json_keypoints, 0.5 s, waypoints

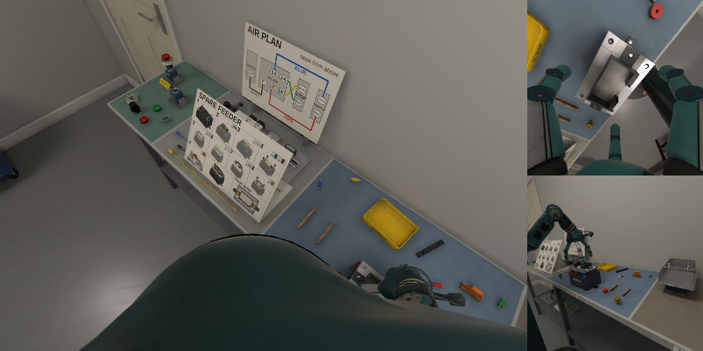R 103 -317 1025, -1 -7 -100, -65 76 -4, 140, tips 0 -79 153, 68 39 153, -67 39 153. Base. Camera 97 -12 1688, 51 -8 -86, -16 -99 0
{"arm": {"points": [104.8, -308.9, 1144.5, 155.3, -377.1, 1028.1, 51.2, -256.3, 1021.5], "thumb": [0.0, -78.5, 153.0], "index": [67.8, 39.2, 153.1], "middle": [-67.1, 38.8, 152.5]}, "base": [0.0, 0.0, 0.000]}

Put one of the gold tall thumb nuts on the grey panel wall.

{"arm": {"points": [103.3, -302.8, 1154.3, 148.3, -375.2, 1050.4, 60.5, -295.1, 1027.1], "thumb": [0.0, -63.8, 152.4], "index": [48.1, 27.8, 152.4], "middle": [-47.2, 27.0, 152.5]}, "base": [0.7, 0.0, -0.001]}
